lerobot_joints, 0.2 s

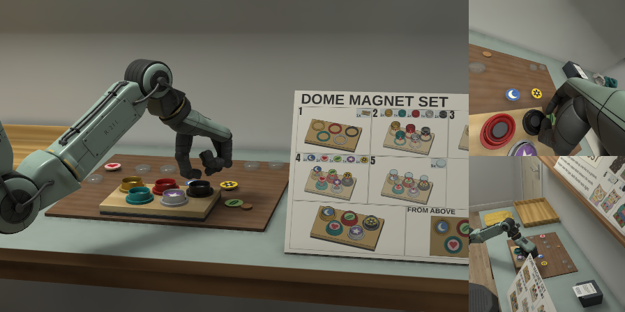R joints 32 8 114 -4 -85 6, 529 -273 67, 0 0 -100, 78 -63 0, 1, tips 22 41 129, 24 71 131, 8 52 89, -13 48 79. Torso joints 632. Base. Camera -882 -771 622, 90 28 -32, 28 -96 -3
{"j1.pos": 31.8, "j2.pos": 7.7, "j3.pos": 114.3, "j4.pos": -4.3, "j5.pos": -85.4, "j6.pos": 5.9, "grip.pos": 1, "thumb_x.pos": 22.0, "thumb_y.pos": 41.1, "thumb_z.pos": 129.1, "index_x.pos": 24.0, "index_y.pos": 71.0, "index_z.pos": 131.0, "middle_x.pos": 8.1, "middle_y.pos": 52.2, "middle_z.pos": 89.1, "ring_x.pos": -13.1, "ring_y.pos": 48.1, "ring_z.pos": 79.4, "t1.pos": 631.7, "forward.pos": 0.0, "left.pos": 0.0, "turn_left.pos": 0.0}

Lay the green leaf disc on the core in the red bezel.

{"j1.pos": 35.4, "j2.pos": 9.2, "j3.pos": 111.6, "j4.pos": 2.0, "j5.pos": -84.2, "j6.pos": -2.3, "grip.pos": 14, "thumb_x.pos": 22.0, "thumb_y.pos": 30.0, "thumb_z.pos": 130.1, "index_x.pos": 22.5, "index_y.pos": 82.4, "index_z.pos": 130.5, "middle_x.pos": 8.1, "middle_y.pos": 52.2, "middle_z.pos": 89.2, "ring_x.pos": -13.1, "ring_y.pos": 48.3, "ring_z.pos": 79.4, "t1.pos": 631.7, "forward.pos": 0.0, "left.pos": 0.0, "turn_left.pos": 0.0}
